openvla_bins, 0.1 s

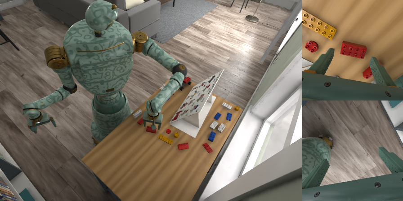R -710 186 1165, -6 64 77, -89 31 -32, 110. L 6 160 1085, -4 62 78, -98 -19 10, 78. Base. Camera 1741, 6 -63 -78

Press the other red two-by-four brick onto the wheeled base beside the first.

128 128 128 128 128 128 255 128 128 128 128 128 128 182 128 128 128
